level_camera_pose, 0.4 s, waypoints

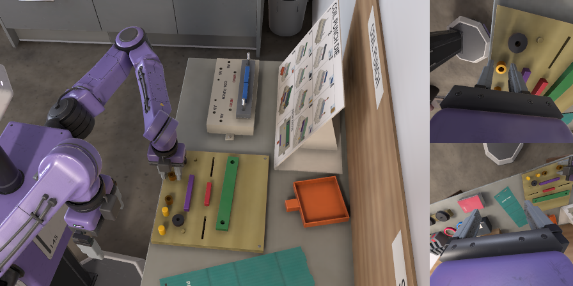R -250 794 389, 1 100 1, 23 -1 97, 94. L -187 1126 715, 0 100 0, 99 0 -11, 34. Base. Camera 1148, -5 81 59, 100 6 0
R437699347501600501523499597094 L453782429500600500599500489034 B500500500

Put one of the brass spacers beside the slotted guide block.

R437699347500600500523500597094 L453783429500600500599500489034 B499500500
